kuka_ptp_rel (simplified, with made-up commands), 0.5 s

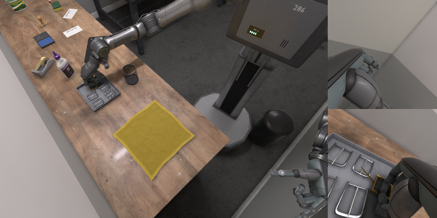R joints 20 50 70 39 -59 15, 666 -685 3, 0 0 -100, 93 -38 0, 0, tips 21 45 128, 23 63 130, 8 54 75, -12 51 67, -26 50 61. L joints 4 28 129 6 -51 100, 637 334 220, 77 -58 -27, -62 -78 -8, 83, tips 18 13 147, 18 -124 148, 7 -52 88, -12 -48 79, -26 -46 71. Torso joints 846. Camera 896 51 846, -37 -31 -88, -62 78 -2

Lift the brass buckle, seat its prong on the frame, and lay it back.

R: PTP_REL {A1 0.06, A2 1.02, A3 1.64, A4 0.51, A5 -1.53, A6 0.89}
R: GRIP(6.2)
R: SET_thumb({thumb_x 0.0, thumb_y -9.1, thumb_z -0.9})
R: SET_index({index_x -0.9, index_y 11.1, index_z 0.0})
R: SET_middle({middle_x 0.0, middle_y -2.0, middle_z 9.1})
R: SET_ring({ring_x 0.4, ring_y -0.5, ring_z 3.7})
R: SET_little({little_x 0.6, little_y -3.0, little_z 6.1})
L: GRIP(83.2)
